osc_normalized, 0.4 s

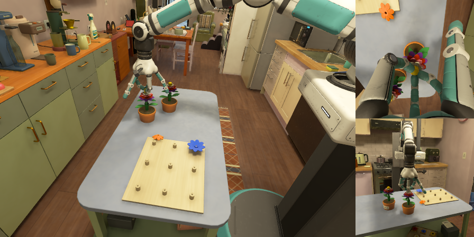R 753 -86 155, 0 0 -100, 62 -78 0, 12, tips 0 -14 132, 100 -33 140, 8 12 132, -8 11 132, -89 -29 145. Base. Camera 449 639 546, 17 -81 -57, -97 -24 6

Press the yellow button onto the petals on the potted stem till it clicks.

[0.003, -0.006, -0.017, 0.000, 0.000, 0.000, 1.00, 0.000, 0.000, 0.000, 0.000, 0.000, 0.000, 0.000, 0.000, 0.000, 0.000, 0.000, 0.000, 0.000, 0.000, 0.000, 0.000, 0.000, 0.000]
